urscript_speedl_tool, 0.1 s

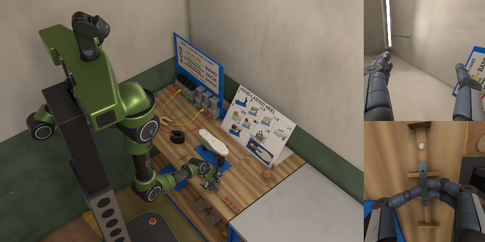R 60 1694 1143, 9 99 -4, -79 4 -61, 7, tips 0 -12 130, 12 12 131, -12 12 131. L -241 1216 1405, 67 -63 40, 54 78 32, 126, tips 0 75 146, 12 -74 147, -12 -74 147. Base. Camera 2506, -4 72 69, 100 6 0

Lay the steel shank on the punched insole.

speedl(in_tool([-0.001, -0.001, -0.010, 0.00, 0.00, 0.00]), a=5) # right
rq_move(248) # right
set_thumb([0.000, 0.020, -0.018]) # right
set_index([0.000, -0.010, -0.007]) # right
set_middle([0.000, -0.016, -0.016]) # right
speedl(in_tool([0.000, 0.000, 0.000, 0.00, 0.00, 0.00]), a=5) # left
rq_move(0) # left
set_thumb([0.000, 0.000, 0.000]) # left
set_index([0.000, 0.000, 0.000]) # left
set_middle([0.000, 0.000, 0.000]) # left
set_base([0.000, 0.000, 0.00])
